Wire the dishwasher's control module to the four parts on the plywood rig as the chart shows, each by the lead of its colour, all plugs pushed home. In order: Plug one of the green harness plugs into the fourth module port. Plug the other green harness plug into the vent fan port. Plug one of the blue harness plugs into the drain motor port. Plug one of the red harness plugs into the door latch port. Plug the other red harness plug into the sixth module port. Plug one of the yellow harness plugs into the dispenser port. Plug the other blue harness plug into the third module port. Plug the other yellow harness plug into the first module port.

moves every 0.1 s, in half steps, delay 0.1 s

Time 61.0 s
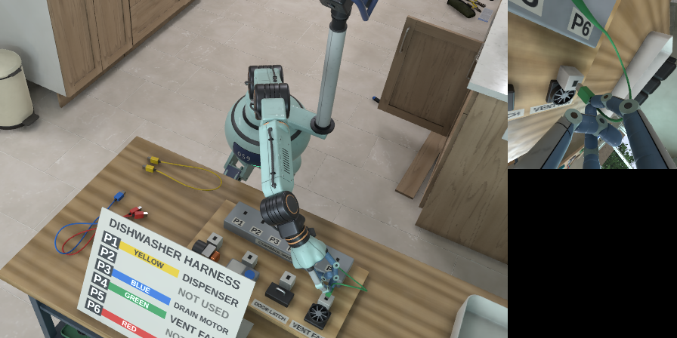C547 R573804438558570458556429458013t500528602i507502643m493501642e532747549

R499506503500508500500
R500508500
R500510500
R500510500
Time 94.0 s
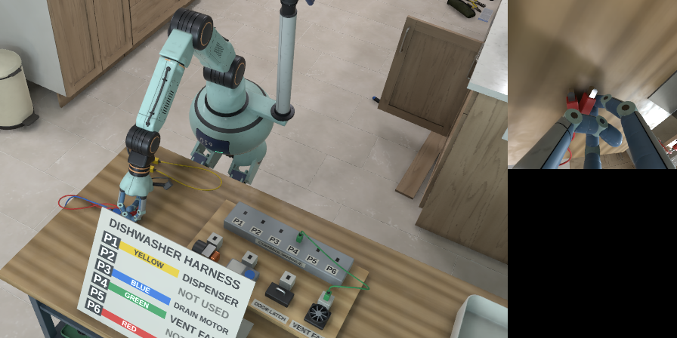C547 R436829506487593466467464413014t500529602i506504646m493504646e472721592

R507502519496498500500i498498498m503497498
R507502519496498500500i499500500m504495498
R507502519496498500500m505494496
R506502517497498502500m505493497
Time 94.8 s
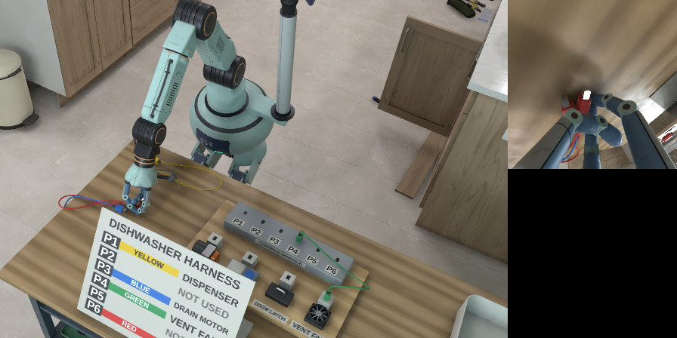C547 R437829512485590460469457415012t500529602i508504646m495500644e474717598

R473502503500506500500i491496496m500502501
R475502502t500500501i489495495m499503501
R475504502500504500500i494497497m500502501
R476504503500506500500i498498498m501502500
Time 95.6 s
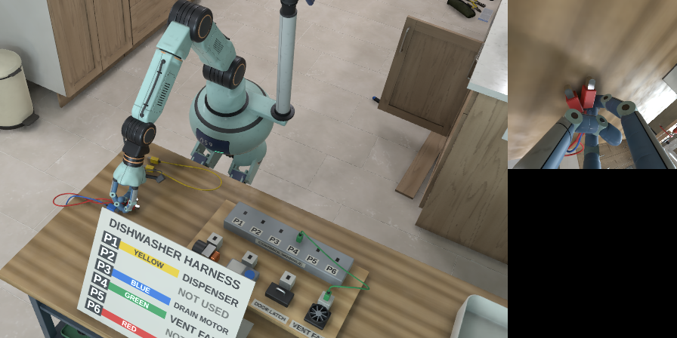C547 R428829513481590461460457419012t500529603i507504646m494502645e471718597

R492502479501524502500i495497497
R492502479500524500500i494497497
R491502478500524500500i497499498
R491502478500522500500t500500501i498499500m501503501
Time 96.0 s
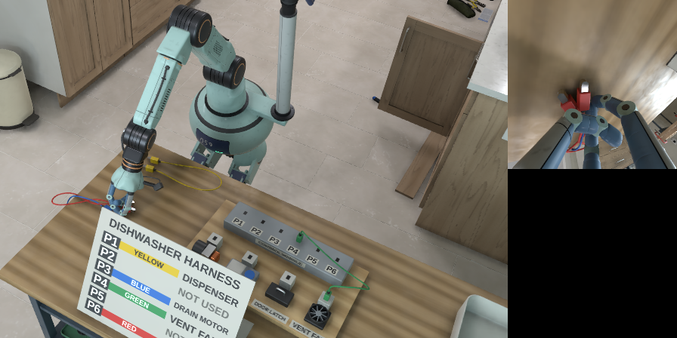C547 R426829509476591465447458426012t500529602i506503646m494501645e471720593

R491504478500522500500i499500500
R492504479500524500500m502504501
R492504479499524503500i498499499m503504501
R492504479501522502500m504504500
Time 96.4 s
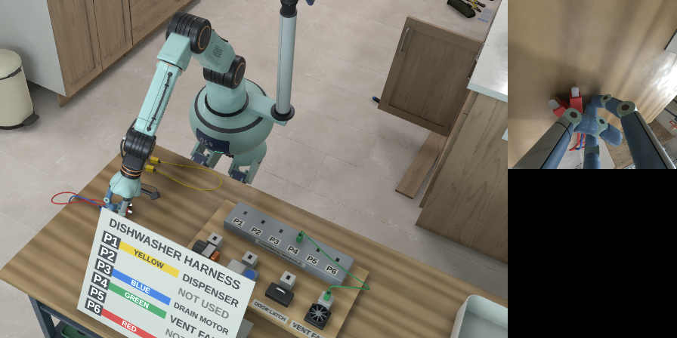C547 R424829505470591470435458436013t500529603i507504646m494503646e471724589

R493504485500514500500t500500499i497499498
Rt500499498i498499499m504500498
Ri498501499m502498498
Ri497502500m501497499
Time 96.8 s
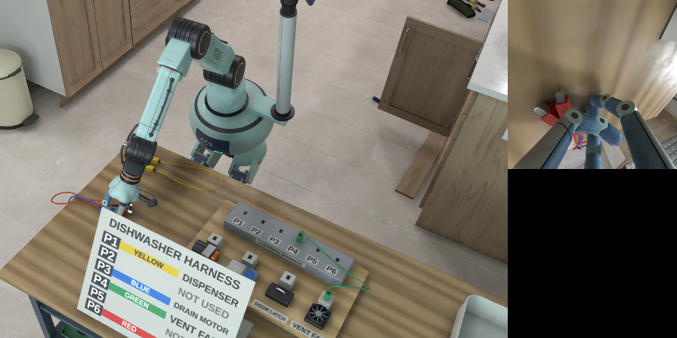C547 R423829502467590473429457443013t500529602i506502645m494506647e471726587

Rt500500501i497503500m501497499
Ri496504501
Ri498502500
Ri499501500
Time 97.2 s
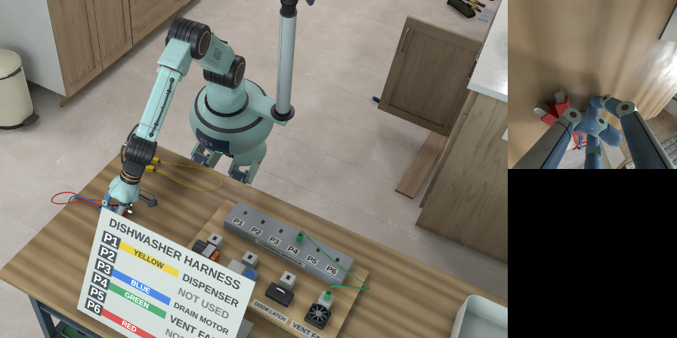C547 R423829502467590473430457443013t500528602i505503645m493506647e471726587

R500498500500502500500
R503472498496504500500i500501500
R505444497492508498500t500500499i500500499
R496448505494530490500i499500500
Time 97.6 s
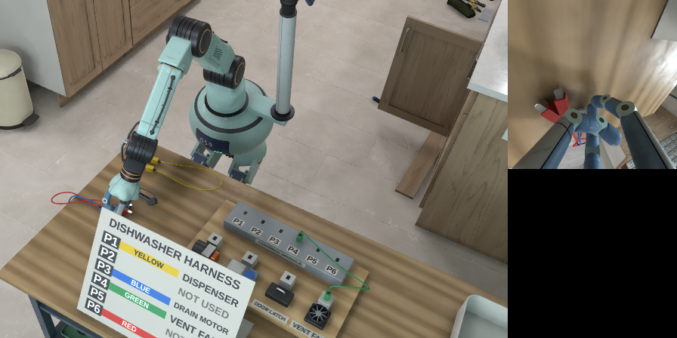C547 R423825502466590472428456446013t500528602i506503646m493504647e471725588

R484470512496554479500
R477488512499566472500
R476496515501568471500t500500501
R477500517502568473500
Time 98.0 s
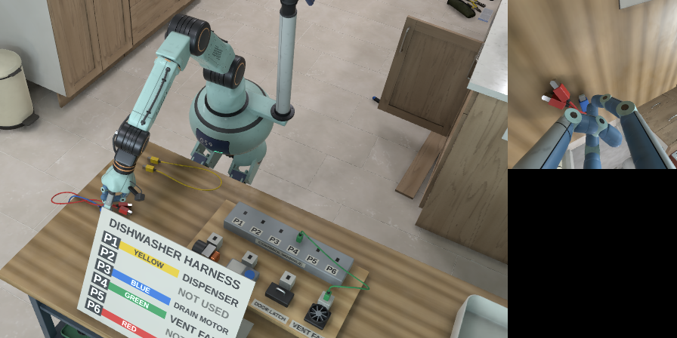C547 R420819504472594482407469480013t500528601i507503646m493504647e471724589

R475500516502566473500
R475500516504566472500
R475500516505564473500
R476500515504556476500
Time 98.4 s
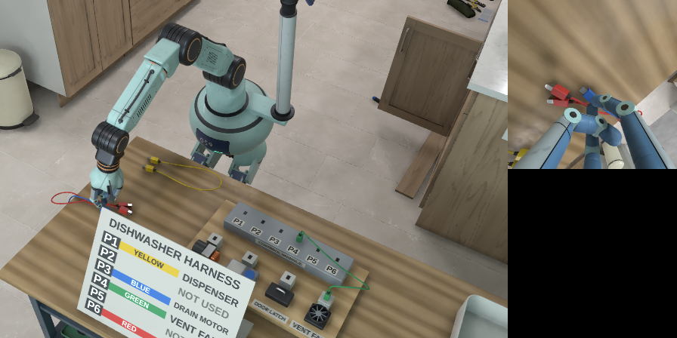C547 R415819509487599494405489529013t500528602i507503646m493504647e464730585

R477502517504546481500t500500499
R481512514505530485500
R489520509504516491500
R495516503502508496500
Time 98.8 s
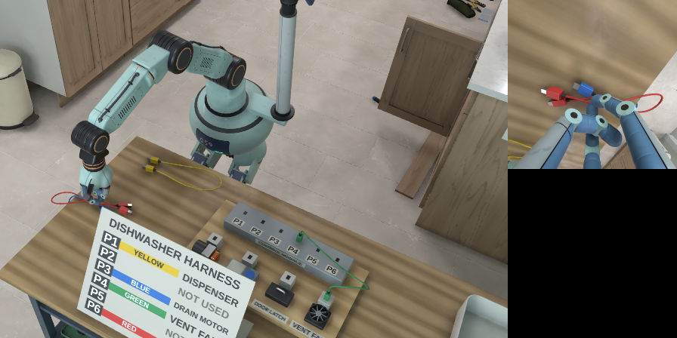C547 R411821512499600499417500555013t500528601i507503646m493504647e458736583

hold
R500500500t500500501
hold
hold
Ri510507501m491506500
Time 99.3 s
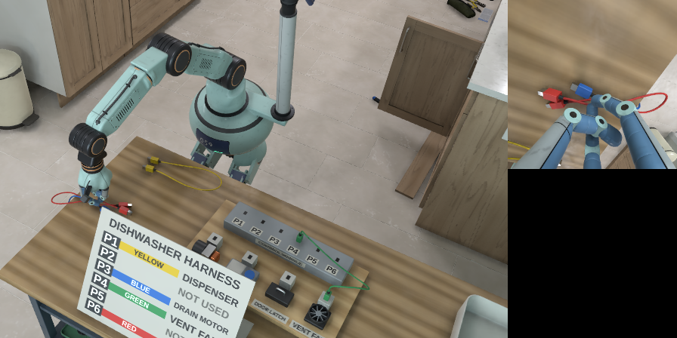C547 R411822512500600500418500557013t500528602i507503646m493504647e457738582

Ri509506500
Rt500500499i510507500m490506500
Ri506504500
hold
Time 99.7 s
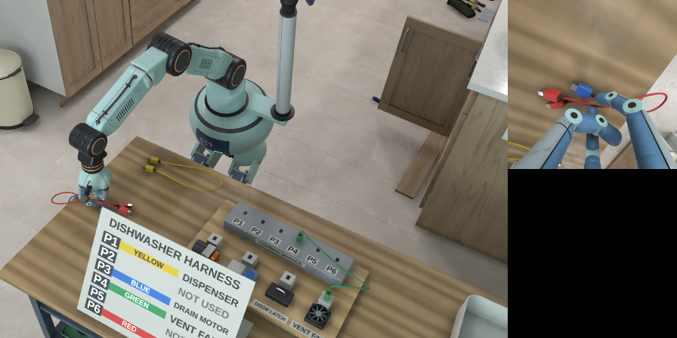C547 R411822512500600500418500557025t500528602i514508646m485509646e457737582

hold
hold
Rt500500501
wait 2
R512502493503498505500
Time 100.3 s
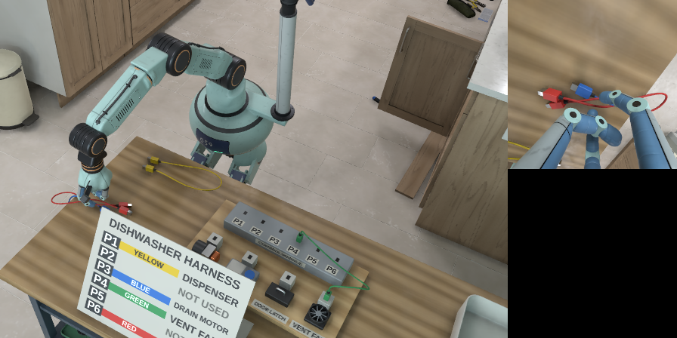C547 R411822512500600500418500557030t500528602i518511647m482510647e457737582

R525504484505496508500
R532506480508496509500
R530506481508496509500
R529506482506496510500
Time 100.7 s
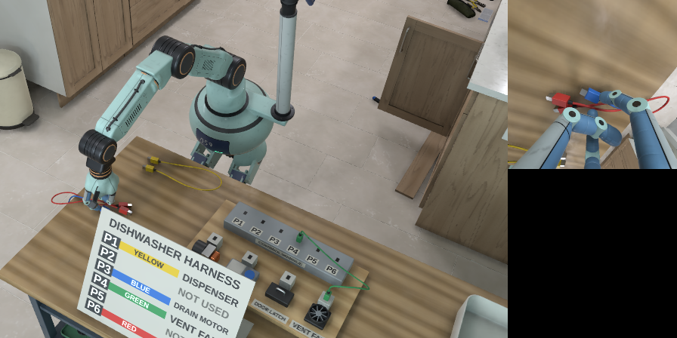C547 R416823509494600504417493555030t500528602i518511647m482510647e460738580

R527506483506496510500
R517514489
R505522497
R500522500
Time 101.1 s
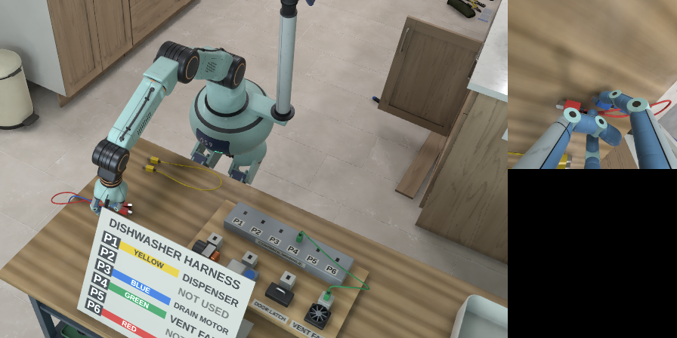C547 R420825506489599508416486552030t500528602i518511647m482511647e463740577

R500520500
R502516499
R500512500
R500508500
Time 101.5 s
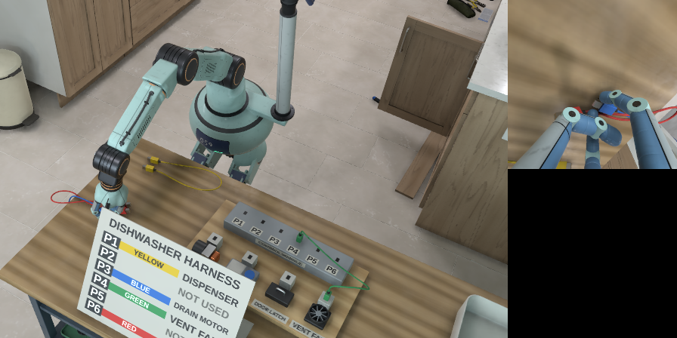C547 R420829506489599508416486552030t500528602i518511647m482511646e463741576

R500508500
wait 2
Ri501500501
hold
Ri501499501
hold
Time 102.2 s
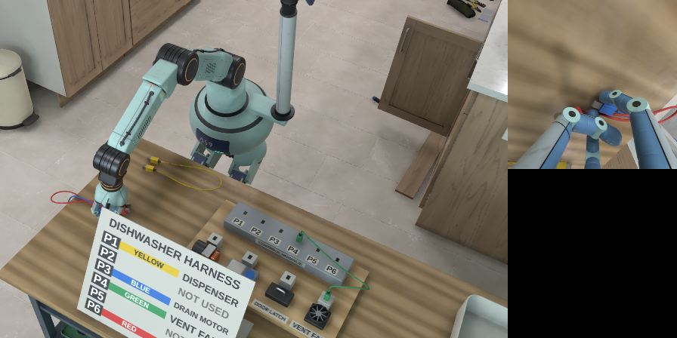C547 R420829506489599508416486552030t500528602i518511647m483511646e463741576

R500508500500500500500m509494500
Ri499499500m518489490
Ri484491493m519489489
Rm518489487
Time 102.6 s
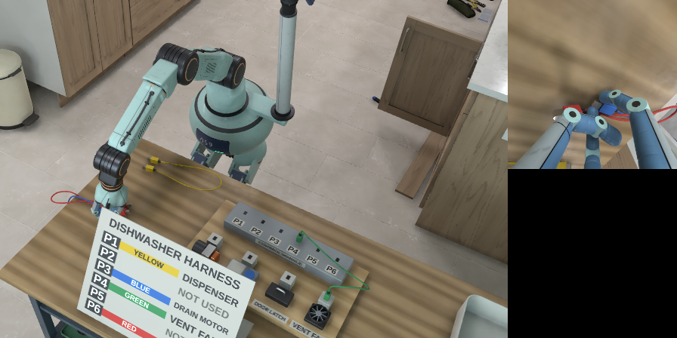C547 R420829506488599508416486553022t500528602i518510647m492505643e463741576

Rm517490485
Rm518494485
Ri486494495m517498488
Ri490494496m511500492
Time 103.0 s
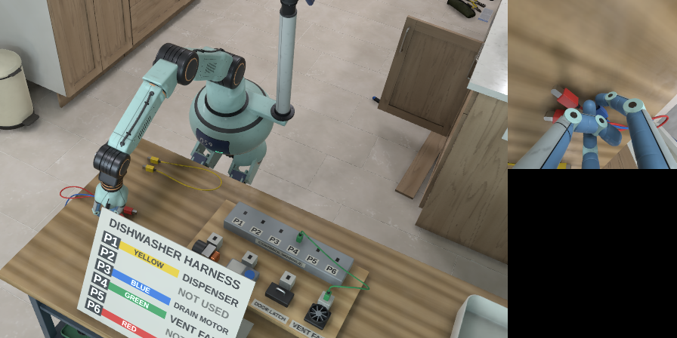C547 R420830506488599508416486552014t500528602i508504643m507494630e463741576

Rt500500499i495497498
Ri495496497
hold
hold
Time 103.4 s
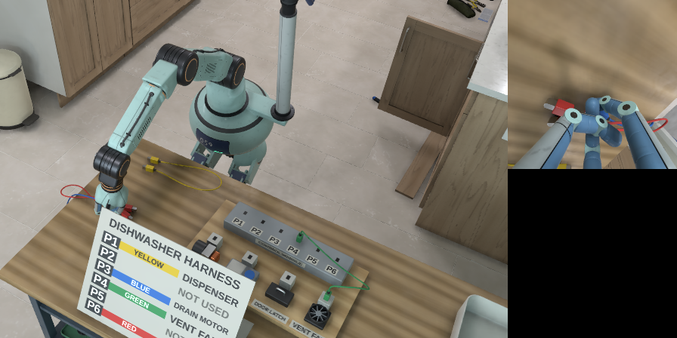C547 R420830506488599508416486552013t500528601i502502641m511494626e463741576

Rt500500501i497498498
hold
hold
hold
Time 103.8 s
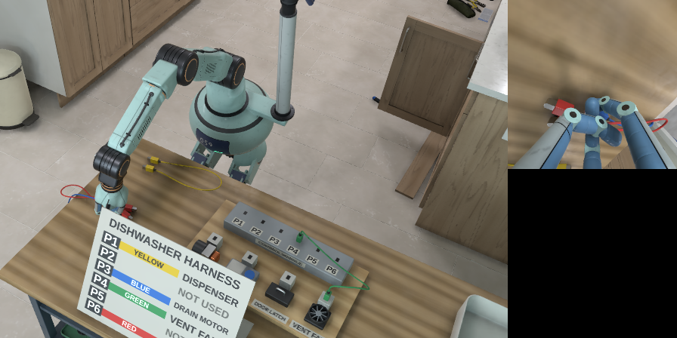C547 R420830506489599508416486552013t500528602i501501641m511493626e463741576

hold
hold
Rt500499500
Rt500499500
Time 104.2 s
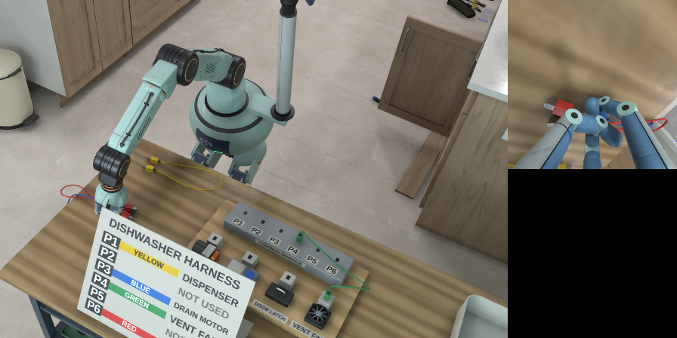C547 R420830506489599508416486552013t500528601i501502641m511494626e463741576

Rt500500501
hold
hold
R498466501494500499500t500500501
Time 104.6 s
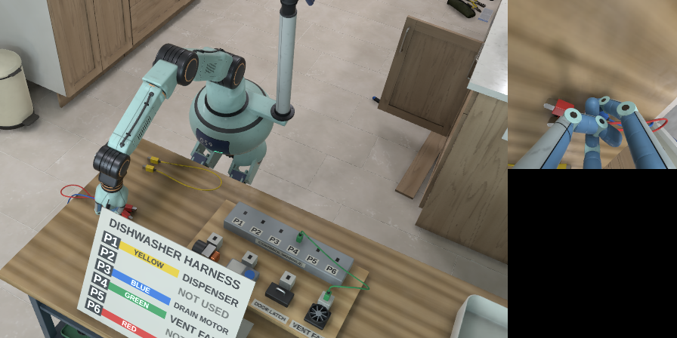C547 R420830506489599508416486552013t500528601i501501641m511493626e463741576

R496436505487502491500
R485442517481502470500
R472468527476502447500
R465488531468502435500t500499500
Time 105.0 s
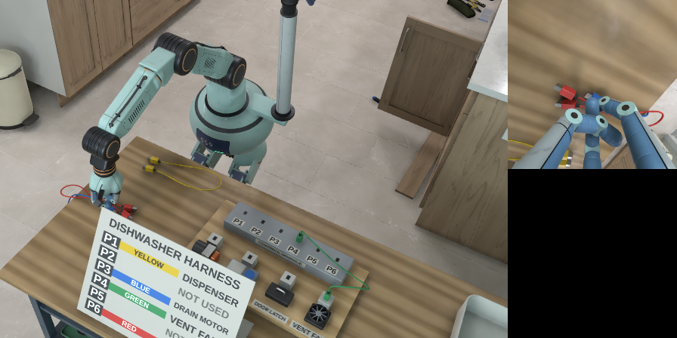C547 R419820508504600497416505554013t500528601i501502641m511493626e461736581

R465496531462502436500
R468500532460502445500
R471504530464504454500t500500501
R476514522475506468500
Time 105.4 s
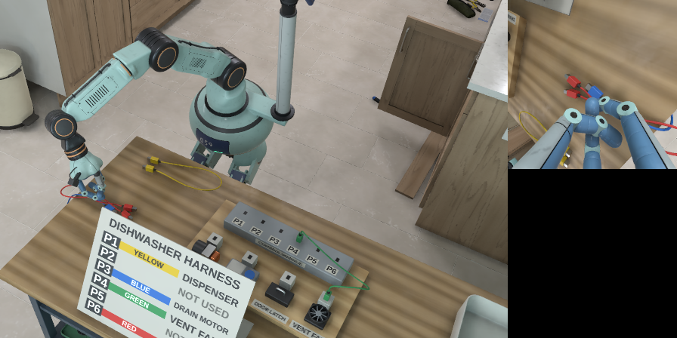C547 R413818514543586472428552547012t500528601i501502641m511493626e447739589

R483522515487504480500
R493518507t500500501
Rt500500501
hold
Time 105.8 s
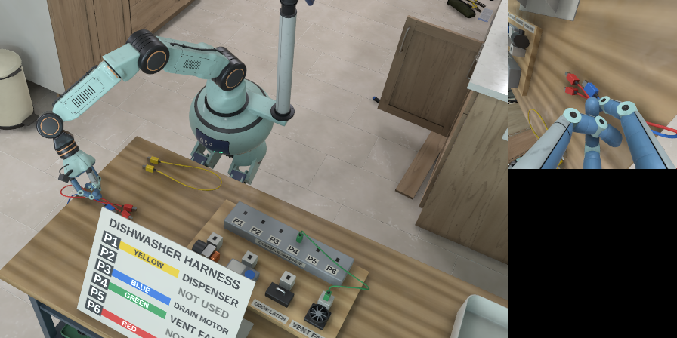C547 R410821516553577464437564543013t500528601i501501641m511493626e440743591

Rt500500501
Rt500500501
Rt500499500i507503506m504499499
Ri514507505m485509514
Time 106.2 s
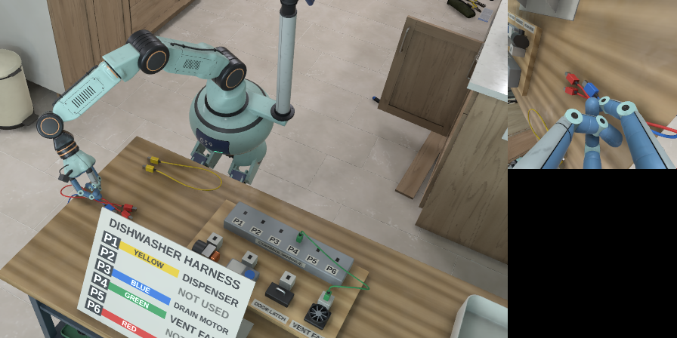C547 R410821517553577464437564543013t500529601i501502641m511493626e440743591

Rm483510514
Rt500500501i512506501m483510513
Ri511506501m483510509
Rt500501501i509505501m484509507
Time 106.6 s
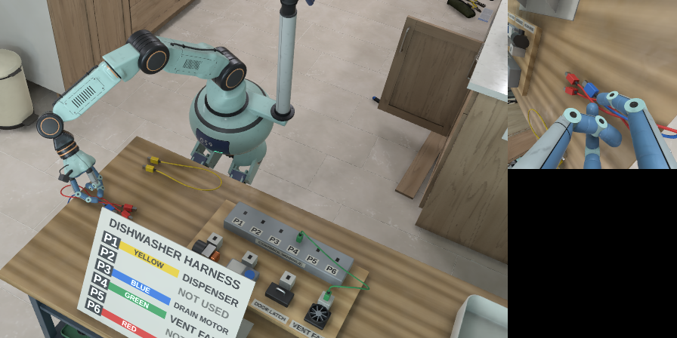C547 R410821517553577464437564543018t500528601i515509645m496503640e440743591

Rm484509505
hold
Rm493504501
hold
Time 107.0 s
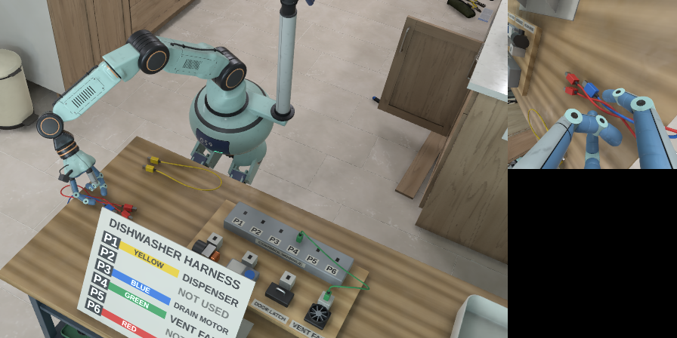C547 R410821517553577464437564543036t500529602i523513646m479512646e440743591

Rt500499499
hold
hold
R509504499501504502500
R519508497503506505500t500501501
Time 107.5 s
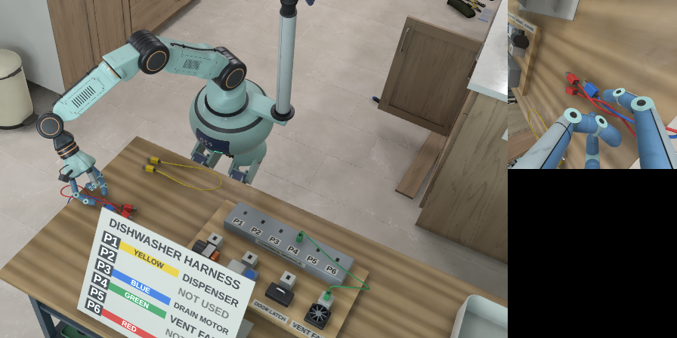C547 R411822516553577464437564544038t500528601i523513647m477513646e440743591

R525508498505506508500
R521510499505506508500
R512514500
R503518501
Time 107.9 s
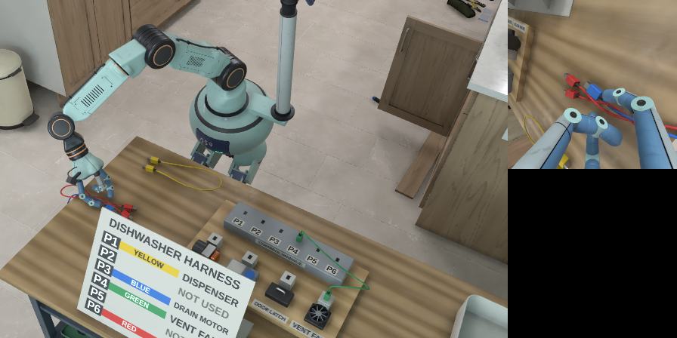C547 R415824516547580464436559549038t500529602i523513647m477513646e444738592

R500518500
R500512500
R499508498
R498506497
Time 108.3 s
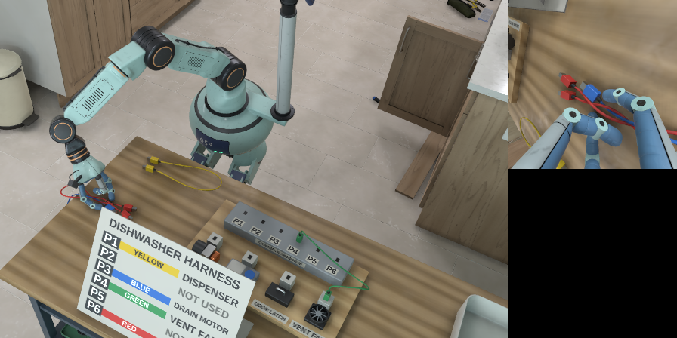C547 R415827516547581464436559549039t500529602i523513647m477513646e444739591

hold
Ri502502501m501501501
Rm501502501
Ri504504502
Ri492497502m510497501
Ri490496501m511497501
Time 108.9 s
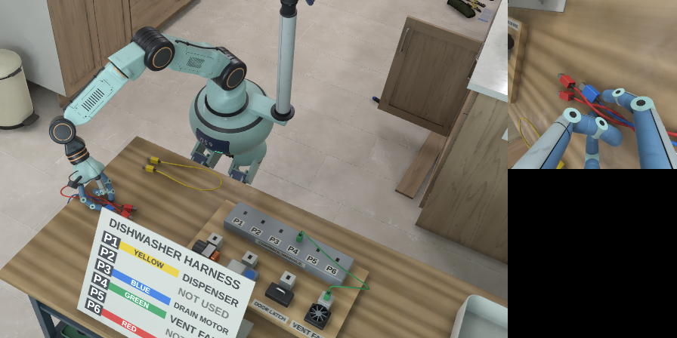C547 R415827516547581464436559549037t500529602i522513646m477512647e444740591

Ri491496501m509498501
R500502500i498500501m502500502
Ri496498500m505499500
Ri495498500m505499500
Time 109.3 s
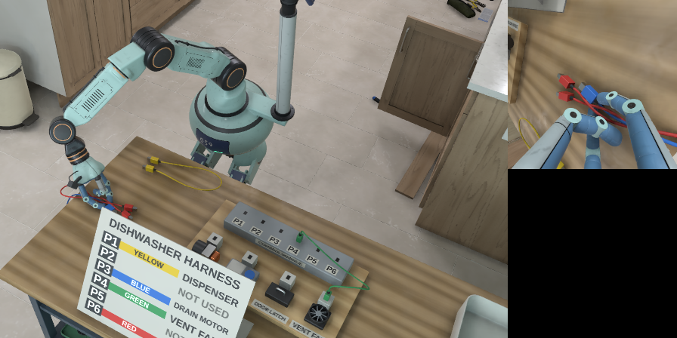C547 R415827516547581464436559549025t500529602i514509648m487509648e444740591

Ri494498500m506499500
Ri494498500m506499500
Ri496499500m505500500
Rm504501500
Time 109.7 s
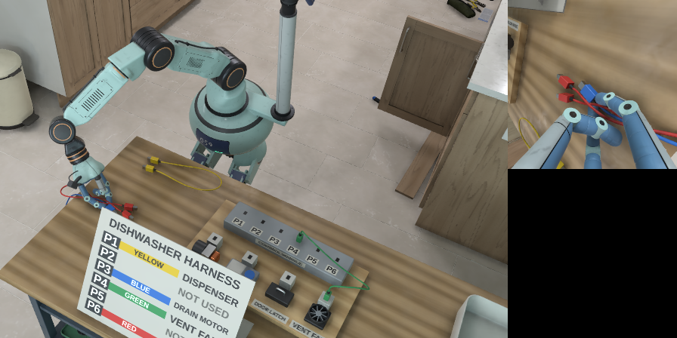C547 R415827516547581464436559549020t500529602i511507649m490507649e444740591

Ri497500499m502501500
Ri498500499
Rm501502500
Rm500502500
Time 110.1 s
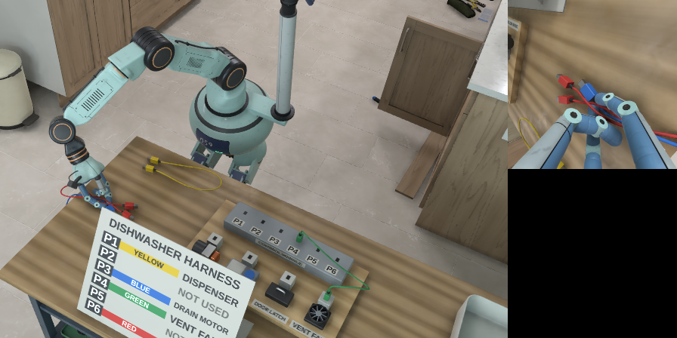C547 R415827516547581464436559549019t500529602i511507649m491507649e444740591

Ri497499499m504500499
Rt500499499
hold
Rm503501499
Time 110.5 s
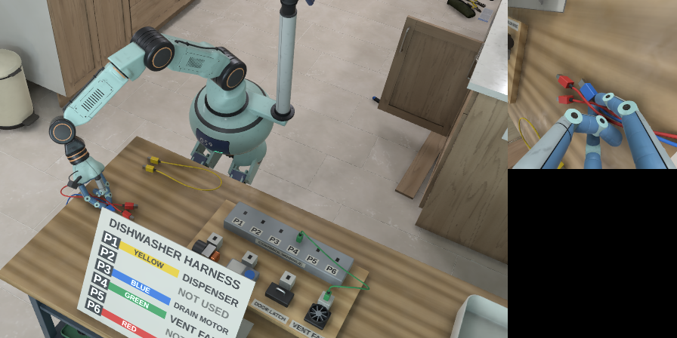C547 R415827516547581464436559549019t500528602i511507649m491507649e444740591

Rt500500501i497500499m502501499
hold
hold
hold
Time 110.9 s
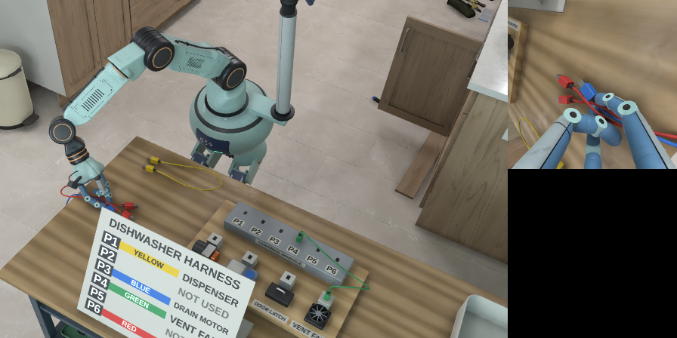C547 R415827516547581464436559549019t500528602i511507649m491507649e444740591

hold
Rm503500499
Rt500500499i491494493m507494494
Ri488493492m512490491
